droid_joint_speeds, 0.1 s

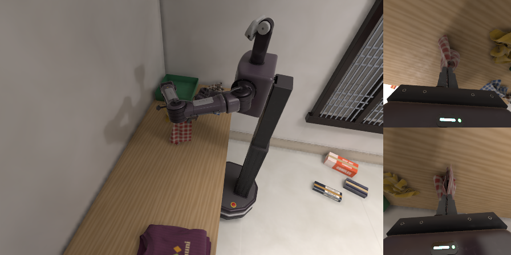R joints 9 -3 -43 105 -52 -98 70, 392 86 213, 35 9 -93, -40 91 -6, 2. L joints 81 34 -95 90 -78 1 -11, 472 122 215, -11 -11 -99, 40 -91 6, 2. Torso joints 870. Base. Camera 21 1015 1145, 25 -66 -70, -93 -37 2

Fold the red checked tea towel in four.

[-0.06, -0.25, 0.46, -0.07, -0.35, -0.09, -0.83, 1.00, 0.18, 0.21, -0.18, 0.12, 0.39, 0.15, 0.55, 1.00, 0.000, 0.000, 0.000, 0.00]
